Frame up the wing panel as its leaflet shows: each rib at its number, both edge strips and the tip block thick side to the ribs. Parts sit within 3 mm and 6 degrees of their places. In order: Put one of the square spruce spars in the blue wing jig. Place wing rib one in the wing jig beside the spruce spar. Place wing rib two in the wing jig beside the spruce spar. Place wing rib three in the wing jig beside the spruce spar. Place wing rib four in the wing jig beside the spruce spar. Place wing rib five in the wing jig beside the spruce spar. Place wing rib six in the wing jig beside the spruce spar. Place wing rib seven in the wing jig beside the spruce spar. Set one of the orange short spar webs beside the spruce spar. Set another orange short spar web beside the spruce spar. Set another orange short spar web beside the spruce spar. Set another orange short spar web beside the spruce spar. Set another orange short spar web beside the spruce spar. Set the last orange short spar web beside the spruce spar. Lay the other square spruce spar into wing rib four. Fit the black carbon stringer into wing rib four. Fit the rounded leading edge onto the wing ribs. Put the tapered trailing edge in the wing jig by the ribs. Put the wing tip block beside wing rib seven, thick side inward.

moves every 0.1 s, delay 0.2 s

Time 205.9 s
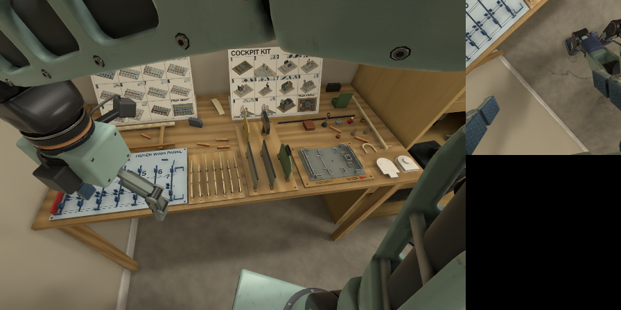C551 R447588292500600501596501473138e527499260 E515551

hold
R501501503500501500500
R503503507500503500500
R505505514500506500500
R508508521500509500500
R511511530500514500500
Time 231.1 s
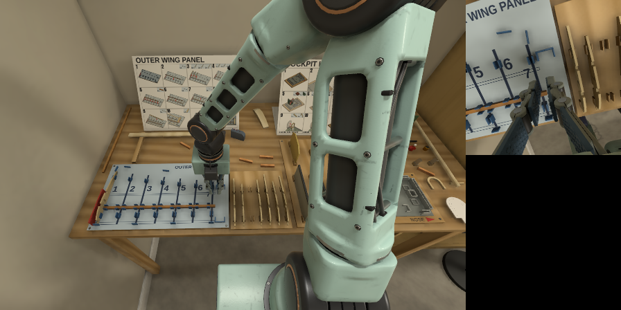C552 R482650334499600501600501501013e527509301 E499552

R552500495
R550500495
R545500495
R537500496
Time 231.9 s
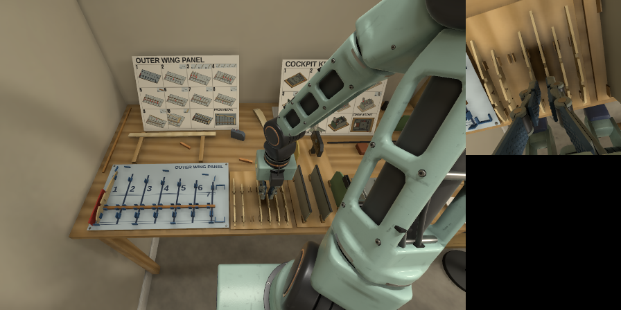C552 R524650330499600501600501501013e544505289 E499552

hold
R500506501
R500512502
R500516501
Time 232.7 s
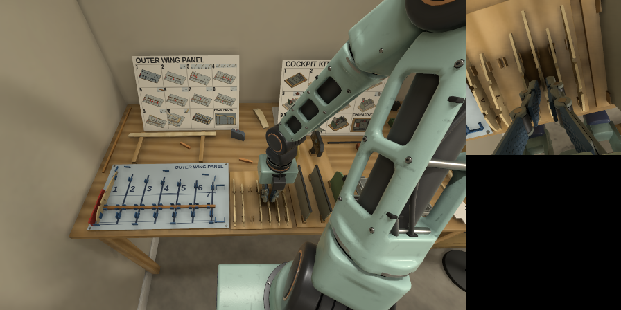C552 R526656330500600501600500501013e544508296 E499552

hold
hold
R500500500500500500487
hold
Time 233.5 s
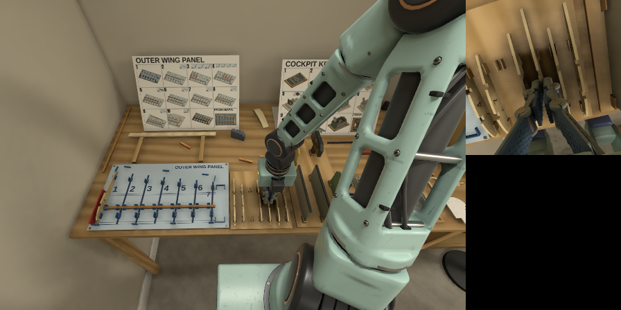C552 R526659330500600501600500501003e544509298 E499552

hold
hold
R500495500
R500488500
R500479500
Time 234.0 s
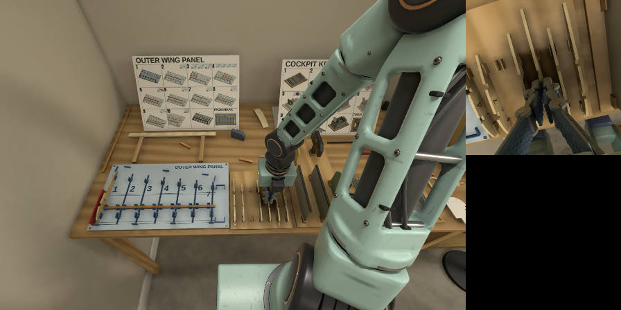C552 R526659330500600501600500501003e544509298 E499552

R498475500e504489474
R488475500e498490477
R476479500e490493484
R461486501e485497496
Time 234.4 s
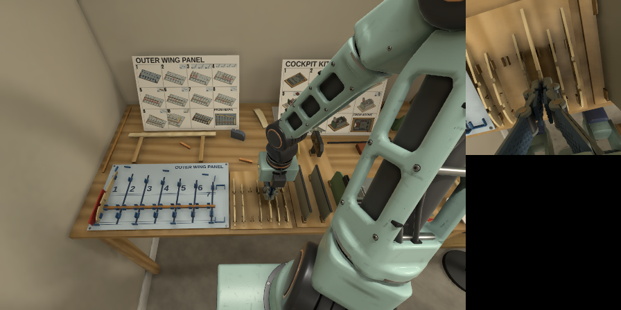C552 R525651330501600501600499501003e544505289 E499552

R450492501e483501508
R446497501e483504515
R446499501e483506519
R446500501e481508520
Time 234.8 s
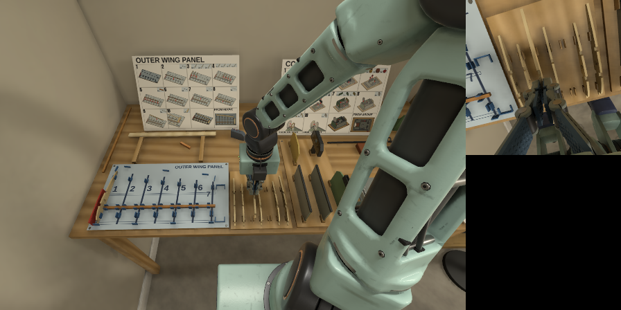C552 R510644330501600501600499501003e538503287 E499552

R445501500e479510521
R445501500
R445500501
R445500501
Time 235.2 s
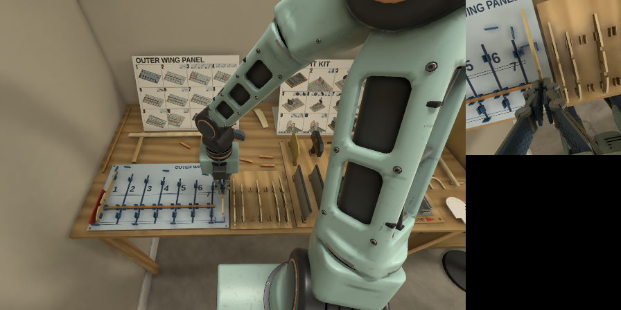C552 R485644331501600501600499500003e529506296 E499552

R446500501
R445500501
R446500501e471517515
R445500500e471519514
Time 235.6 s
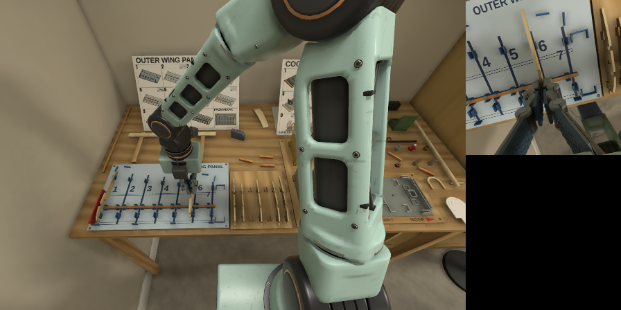C552 R464643331500600500600500500003e517512304 E499552

R445500500e469520511
R446500500e467521509
R445501501
R445504501
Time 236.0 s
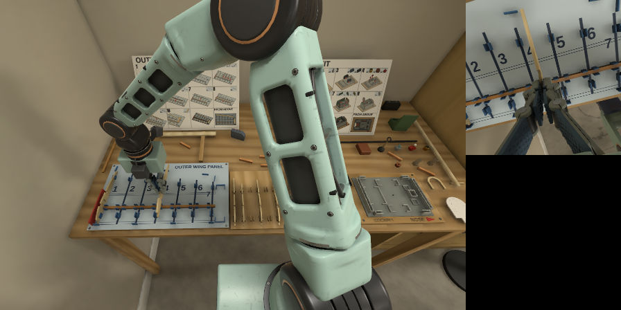C552 R437643331500600500600500500003e503520310 E499552

R446506501
R455511500
R466515500
R481515501
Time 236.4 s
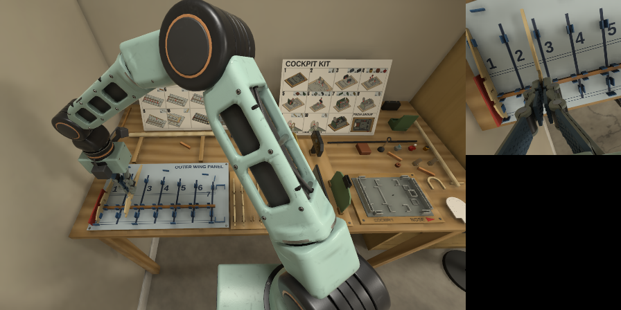C552 R413645332500600500600500500003e487532313 E499552

R494513501
R500508501
hold
hold
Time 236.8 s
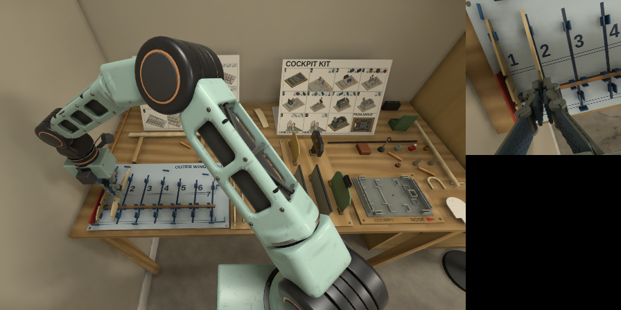C552 R403651332500600500600500500003e479540313 E499552

hold
R500501500
R500503499
R500505499
R500506499
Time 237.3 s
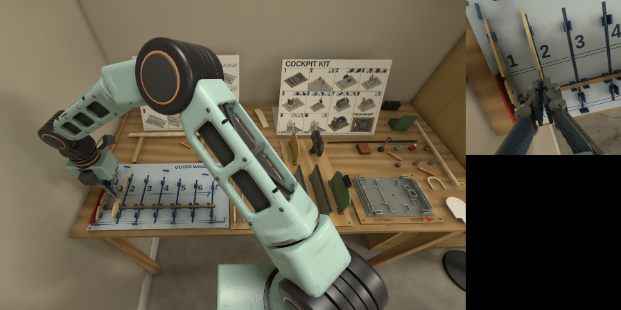C552 R403652332499600501600501500003e479540313 E499552

R500506500
R500506500e500505504
R500505500
R500505500
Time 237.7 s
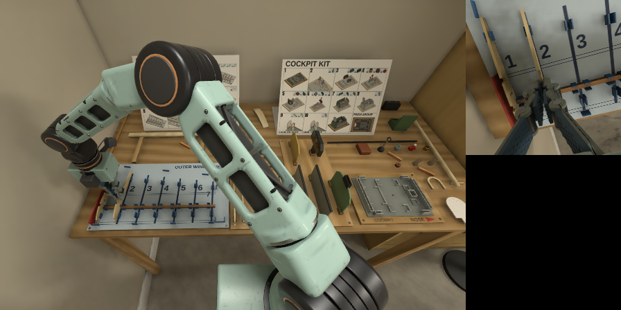C552 R403654332499600501600501500003e478541314 E499552

R500505500
R500506500
R500505500
hold
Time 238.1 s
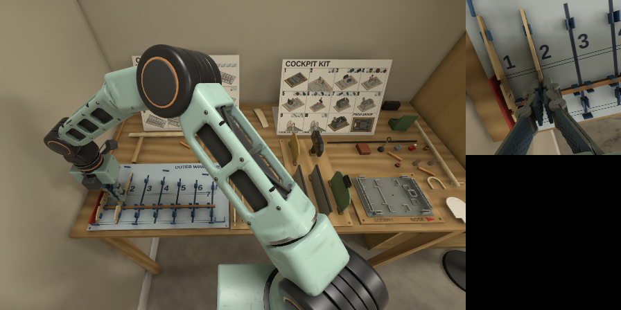C552 R403657332499600501600501500003e478543315 E499552

hold
R500502500500500500514
R500502500500500500505
hold
hold
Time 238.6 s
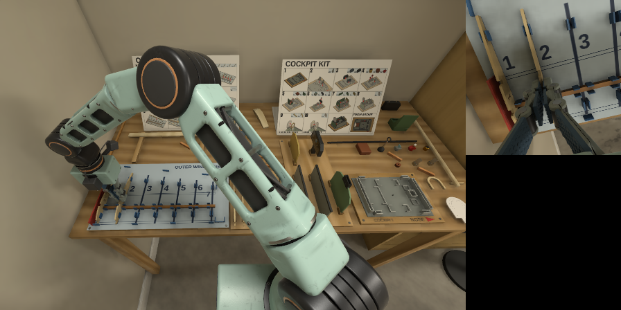C552 R403657332499600501600501500005e477543315 E499552

R500498500
R500494500
R501489500
R503485500500500500505
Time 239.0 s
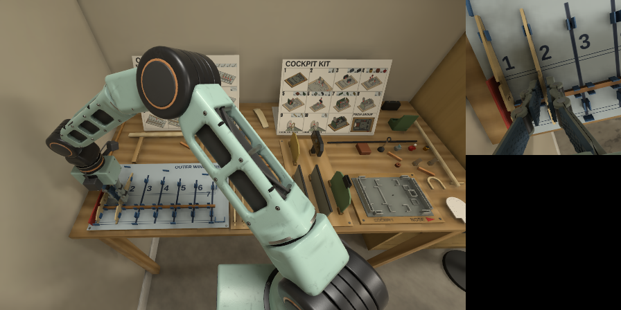C552 R403657332499600501600501500011e477543315 E499552

R508484500
R520487500
R533491500500500500497
R544495500
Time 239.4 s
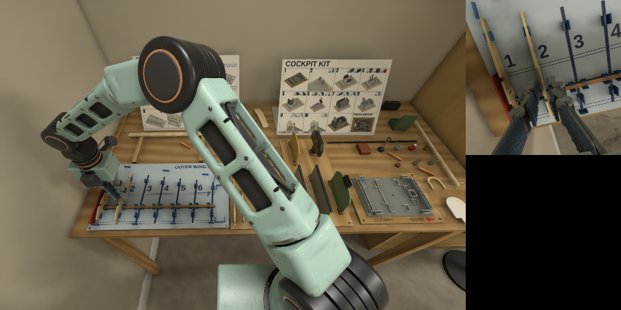C552 R404653332499600501600501500016e480539314 E499552

R551497500e533476500
R552499500e534478500
R551500499e532480497
R553500499e531481494
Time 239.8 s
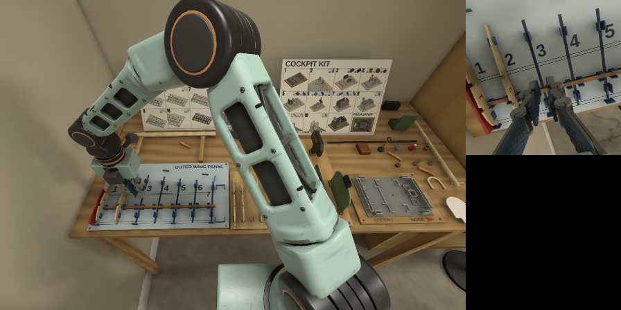C552 R423649332499600501600501500013e493528313 E499552

R552500500e530482493
R552500500e529483492
R551500500e528485490
R552499500e528486489
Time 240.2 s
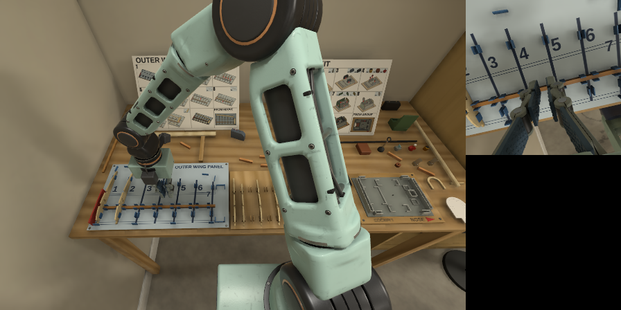C552 R446649331499600501600501501013e507519310 E499552

R552499499e528487488
R552500499e527488487
R552500500e526490486
R552500500e525491486
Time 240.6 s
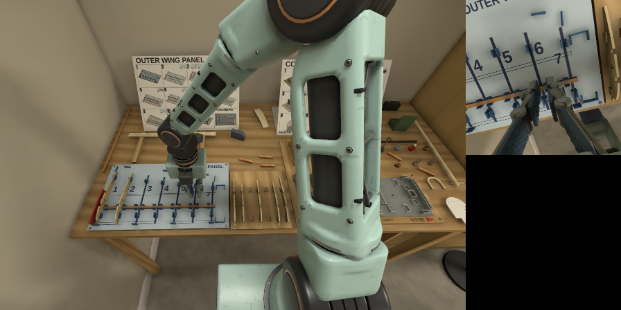C552 R469649331499600501600501501013e520512305 E499552

R552500500e524492486
R552500500e523493485
R552500500e523494485
R553500499e522495485
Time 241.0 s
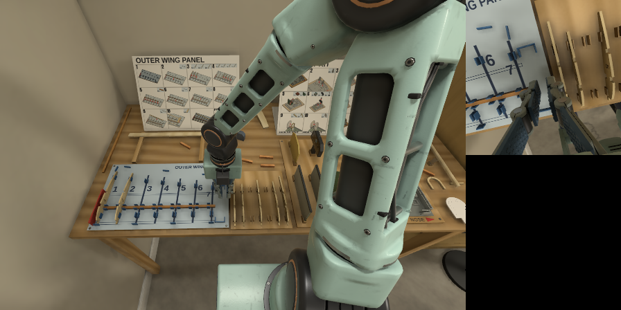C552 R489650331499600501600501501013e532508298 E499552

R552500499e521496485
R552499500e521497485
R550499500e520498486
R546500500e517499488
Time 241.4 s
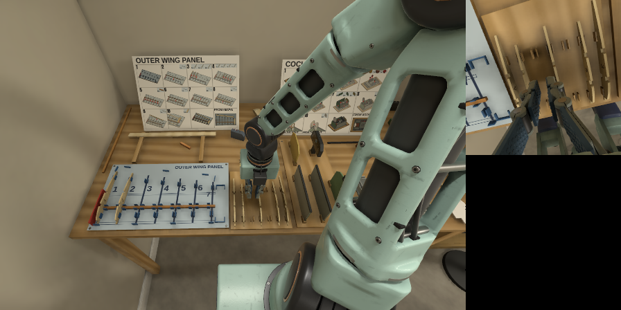C552 R515650330499600501600501501013e542505291 E499552

R538500500e514500491
R527500500e509500494
R516500500e504500497
R507499500e501500499
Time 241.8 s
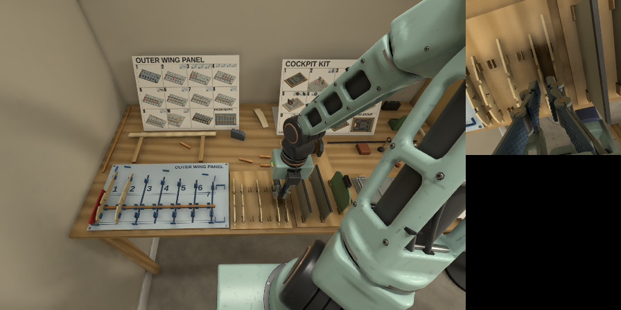C552 R536650330499600501600501501013e551505286 E499552

Re499500500
R500500500500500499500
hold
hold
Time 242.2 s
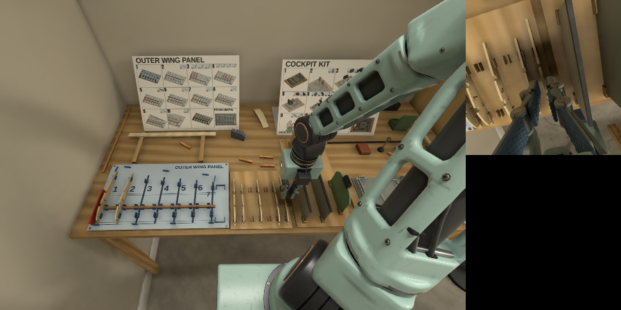C552 R540650330500600501600500501013e552505285 E499552

R500506500
R500512501
R499517501
R499517500
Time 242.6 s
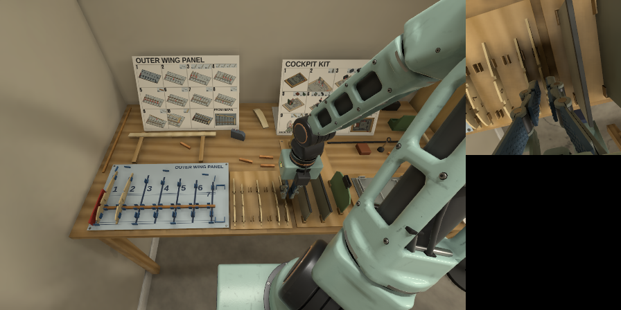C552 R540651330501600501600499501013e552505286 E499552

R499514500
R500510500
hold
R500501500
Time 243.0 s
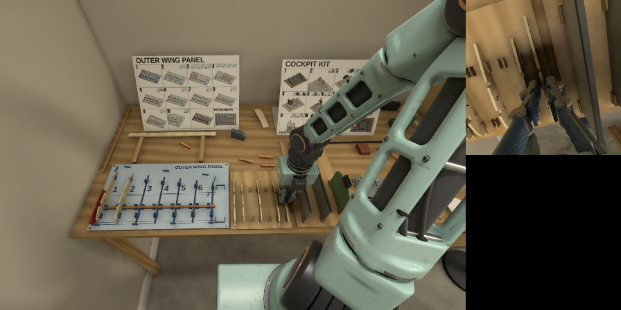C552 R540658330500600501600500501013e553509294 E499552

hold
R500500500500500500487
hold
R500500500
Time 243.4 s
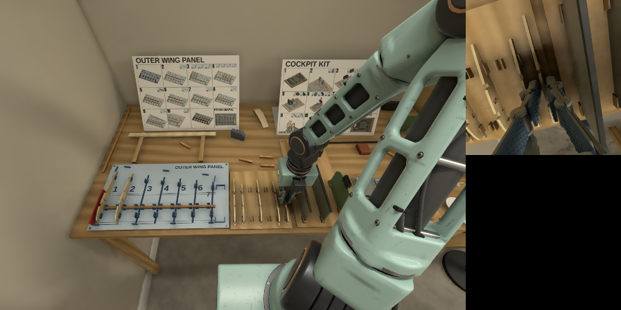C552 R540659330500600501600500501013e553509295 E499552

hold
hold
hold
hold
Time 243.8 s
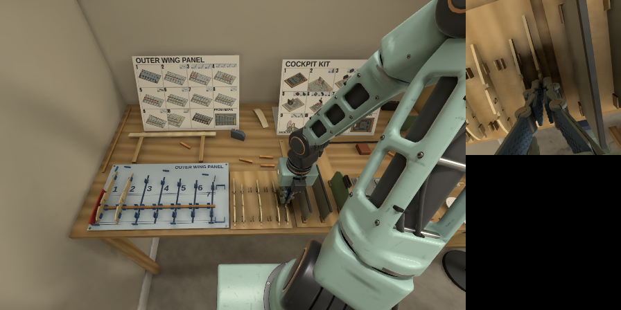C552 R540659330500600501600500501003e553509295 E499552

hold
R500495500
R500488500
R500481500
R498476500
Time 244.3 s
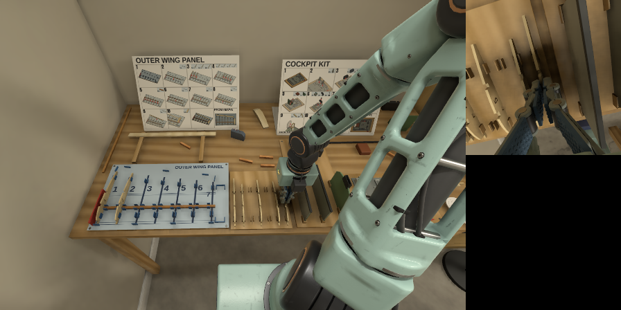C552 R540658330500600501600500501003e553509294 E499552

R490475500
R480478500
R465485501e486495493
R453492501
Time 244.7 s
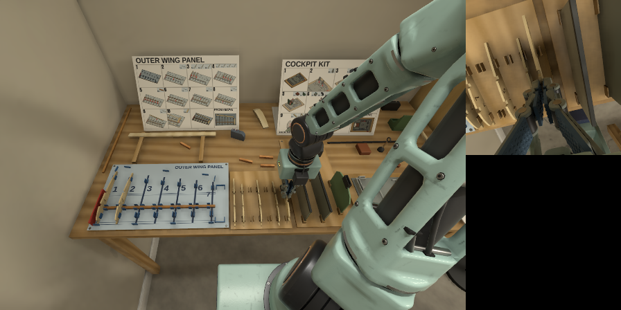C552 R538648330501600501600499501003e550504284 E499552

R448497501
R447499500
R447500500
R447501501
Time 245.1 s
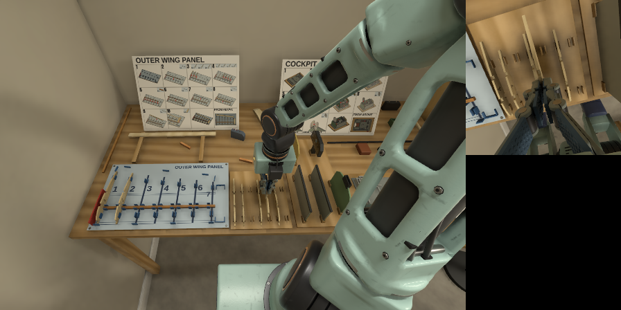C552 R522644330501600501600499501003e542503284 E499552

R447501501
R447500501e483509522
R448500501e482510521
R448500500e478511520
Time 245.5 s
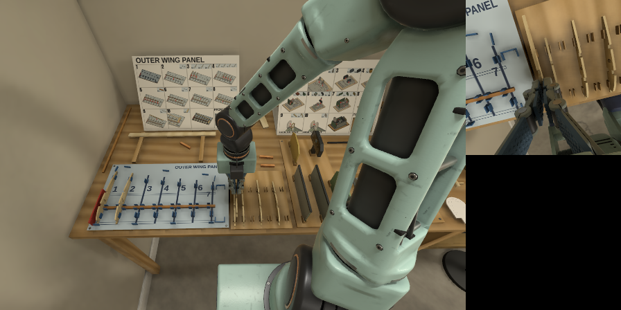C552 R499643331501600501600499501003e534505292 E499552

R446500500e475512519
R446500501e474513518
R447500501e472515517
R448500500e472515515
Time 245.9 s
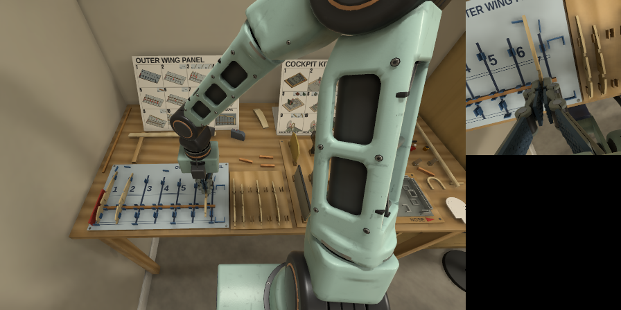C552 R472643331501600501600499501003e524510302 E499552

R447500500
R447500501
R448501501
R448501500
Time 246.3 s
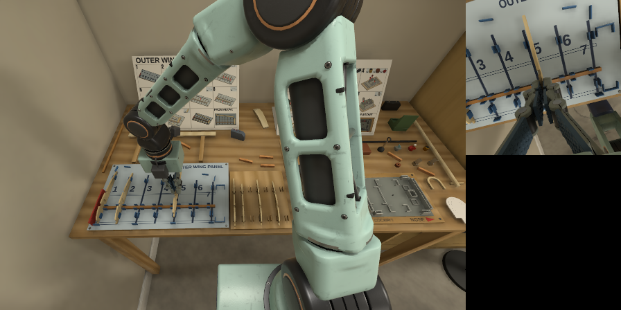C552 R449643332500600500600500500003e511517309 E499552

R452503500
R458506501e472522507
R472511501e481518507
R485515500e488513505
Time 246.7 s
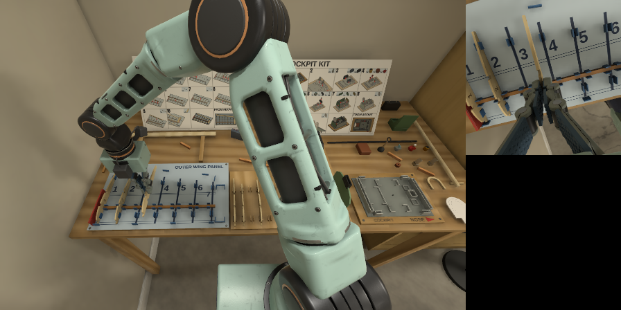C552 R429644332500600500600500500003e497525313 E499552

R495515500
R499513500
R500508500
hold
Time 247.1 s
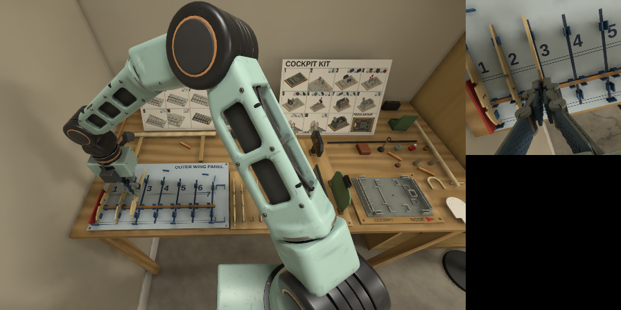C552 R418649332500600501600500500003e490532315 E499552

hold
hold
R500501500
R500503499
R501505499
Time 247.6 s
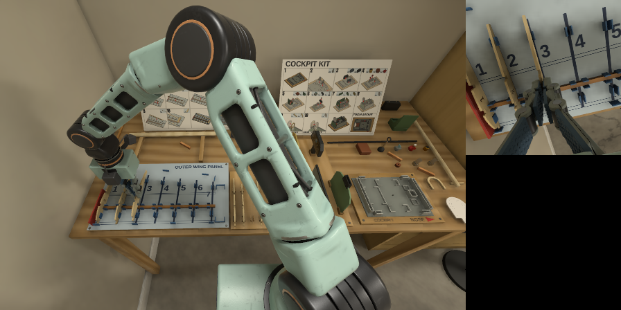C552 R418652332500600501600500500003e489533315 E499552

R501506500
R500506500
R500506500
R500506500
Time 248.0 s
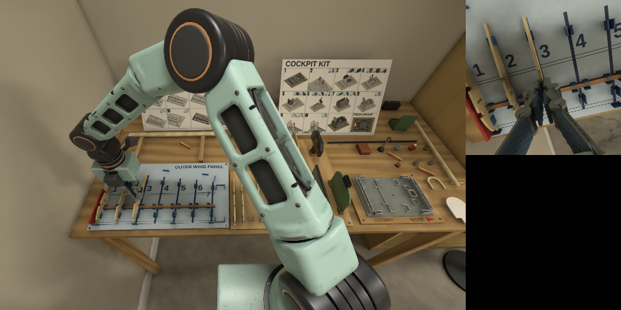C552 R418653332499600501600501500003e489534316 E499552

R500506500
R500505500
R500505500
R500504500
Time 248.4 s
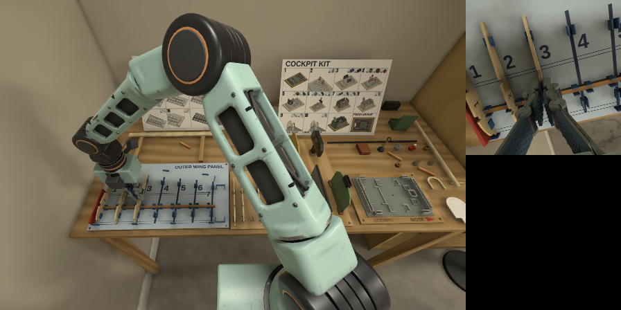C552 R418656332500600501600500501003e488535316 E499552

hold
R500502500
hold
hold
R500500500
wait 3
R500500500500500500514
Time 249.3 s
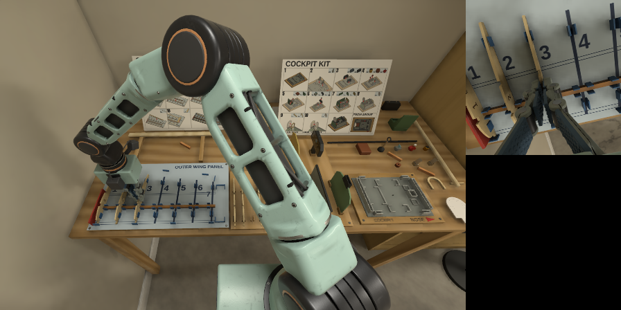C552 R418657332499600501600501500003e488535316 E499552

R500500500500500500505
hold
hold
hold
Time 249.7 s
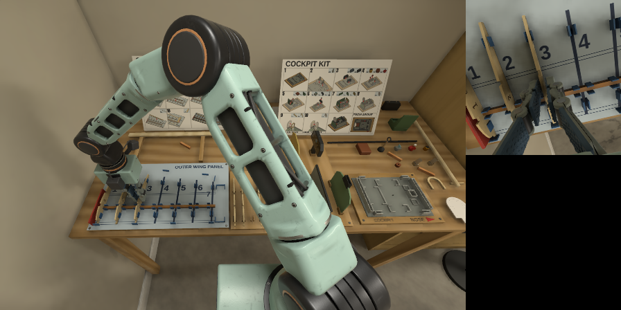C552 R418657332499600501600501500011e488535316 E499552

R500496500
R500492500
R502487500500500500505
R506484500
R519486499
R532491499500500500497
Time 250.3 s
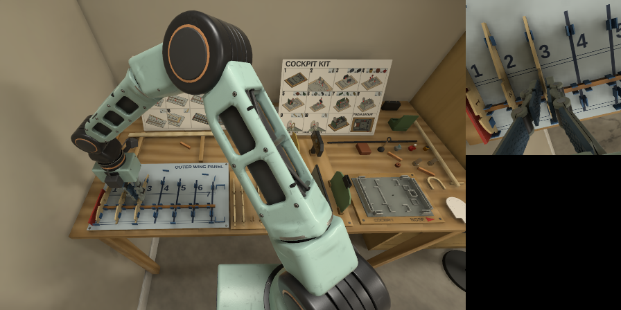C552 R419654332499600501600501500011e489533316 E499552

R543495499
R549497499
R552498499e533481495
R553499499e533483494
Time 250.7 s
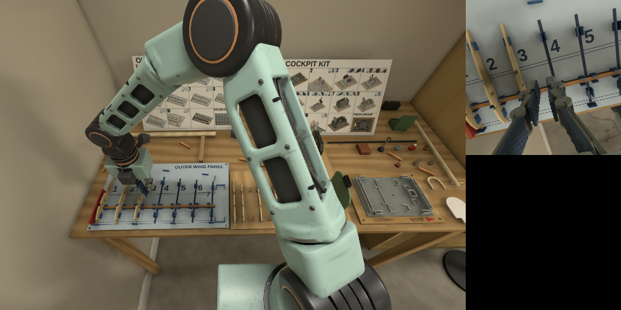C552 R431650331499600501600501501013e498525313 E499552

R552500499e530484491
R552500499e529485489
R552500499e528486488
R552500498e527488487
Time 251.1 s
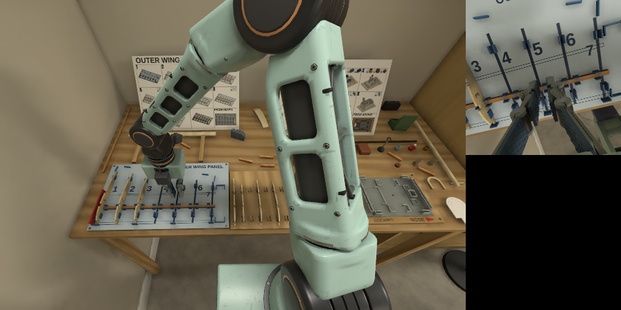C552 R451649331499600501600501501013e513517309 E499552

R553500498
R553500499
R547500499
R541500499
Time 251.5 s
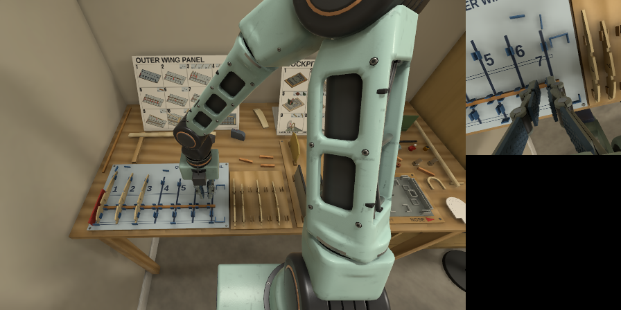C552 R478649330499600501600501501013e525510303 E499552

R530500499
R518500500
R508500500
hold
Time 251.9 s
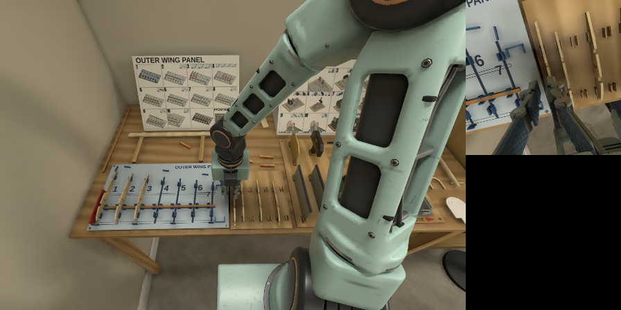C552 R495649330499600501600501501013e533507297 E499552

hold
R500499500500500499500
hold
R500501500
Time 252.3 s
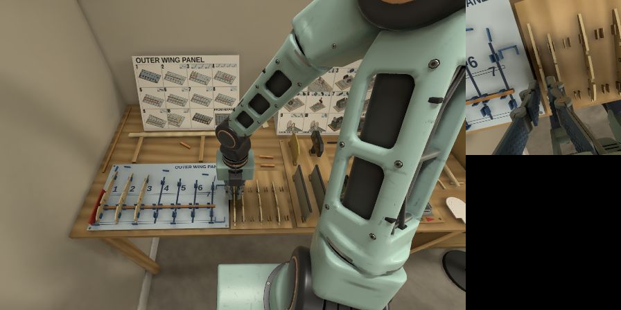C552 R497649329500600501600500501013e534507296 E499552

R500506501
R500511501
R500515501
R500518500
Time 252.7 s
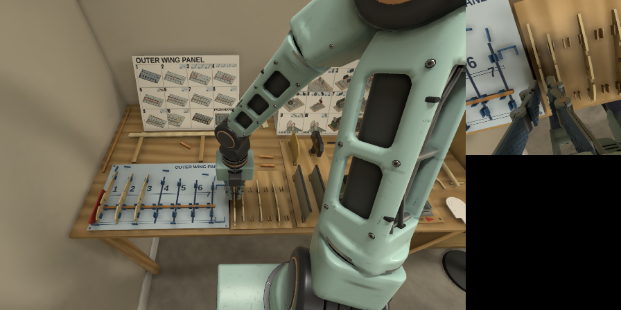C552 R497650330500600501600500501013e534507297 E499552

R500515500
R500510500e498506510
R500505499e501504506
R500502500e500501501
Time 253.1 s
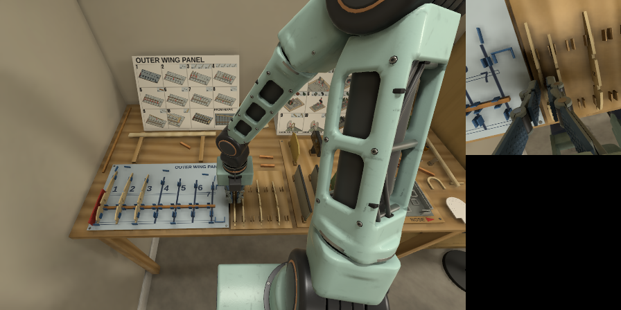C552 R498657330500600501600500501013e531511303 E499552

hold
R500500500500500500487
hold
hold
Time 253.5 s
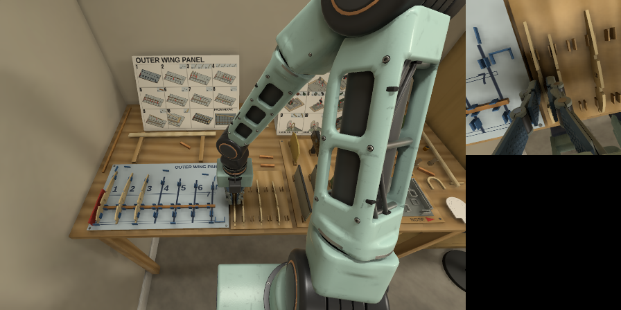C552 R497659330500600501600500501013e531512305 E499552

hold
hold
hold
hold
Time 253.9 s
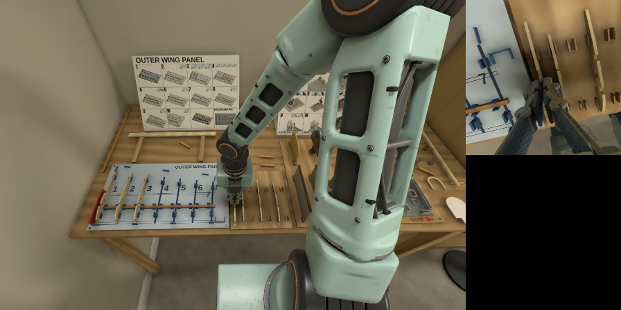C552 R498659330500600501600500501003e531512305 E499552

hold
R500495500
R500489500
R500482500
R499477500
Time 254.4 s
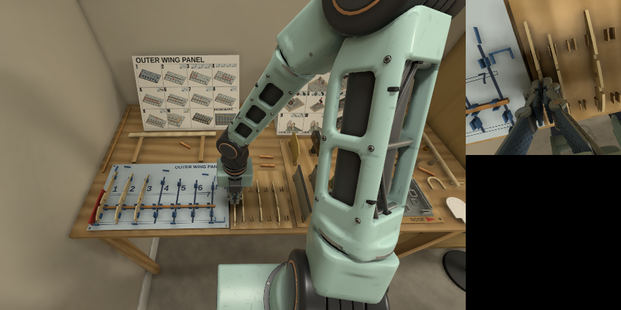C552 R498658330500600501600500501003e532511304 E499552

R493476500
R484478501
R470485501
R457490502
